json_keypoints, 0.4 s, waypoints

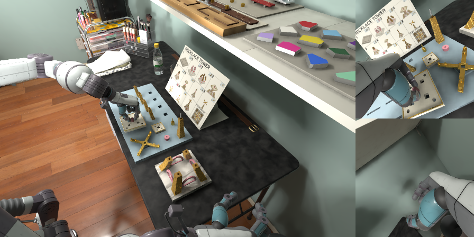R 649 -641 997, 90 31 -30, 32 -95 0, 45, tips 21 26 153, 30 91 154, 6 91 154. L 665 34 802, 0 0 -100, -98 19 0, 1, tips 21 -42 152, 24 -72 154, 9 -54 80. Base. Camera 372 -719 1540, 44 57 -70, 78 -63 -2
{"right": {"points": [540.3, -677.5, 1033.2, 638.1, -610.2, 996.6, 658.9, -671.5, 996.6], "thumb": [21.4, 25.8, 153.2], "index": [29.7, 90.8, 154.4], "middle": [5.9, 91.1, 154.4]}, "left": {"points": [664.9, 34.3, 922.3, 654.3, 36.1, 802.3, 675.0, 32.0, 802.3], "thumb": [20.9, -41.5, 152.4], "index": [24.2, -71.9, 154.4], "middle": [8.8, -54.3, 80.2]}, "base": [0.0, 0.0, 0.000]}

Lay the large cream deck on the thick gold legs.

{"right": {"points": [540.0, -677.5, 1033.3, 637.9, -610.2, 996.7, 658.7, -671.5, 996.7], "thumb": [21.5, 25.5, 153.3], "index": [29.7, 90.9, 154.2], "middle": [5.9, 90.7, 154.4]}, "left": {"points": [667.7, -44.3, 969.9, 657.7, -42.6, 849.9, 677.3, -46.5, 849.8], "thumb": [22.6, -55.4, 147.9], "index": [26.0, -57.8, 149.6], "middle": [8.8, -55.3, 78.7]}, "base": [-0.1, -0.1, 0.000]}
